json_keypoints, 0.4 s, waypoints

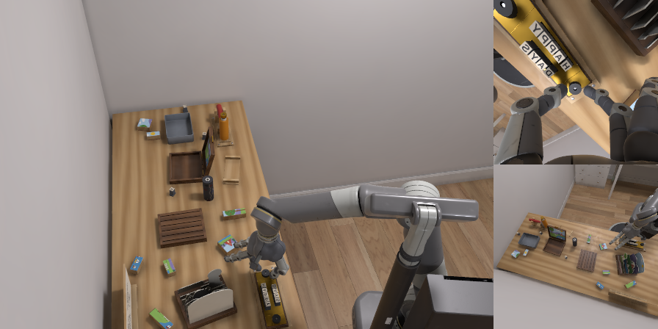R 169 472 59, 0 0 -100, 43 90 0, 29, tips 0 -27 176, 30 122 160, 0 25 178, -30 123 159. Base. Camera -744 479 1433, 71 4 -71, 7 -100 1
{"arm": {"points": [169.3, 471.8, 178.5, 158.7, 450.0, 58.5, 179.8, 494.1, 58.6], "thumb": [0.0, -27.2, 176.1], "index": [30.3, 121.5, 159.8], "middle": [0.0, 25.0, 178.4], "ring": [-30.3, 122.8, 158.7]}, "base": [0.0, 0.0, 0.000]}

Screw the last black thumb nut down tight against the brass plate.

{"arm": {"points": [169.1, 472.5, 171.9, 166.7, 448.1, 51.9, 171.1, 497.0, 52.0], "thumb": [0.0, -27.0, 176.0], "index": [30.3, 125.8, 155.6], "middle": [0.0, 25.1, 178.4], "ring": [-30.3, 124.7, 157.0]}}
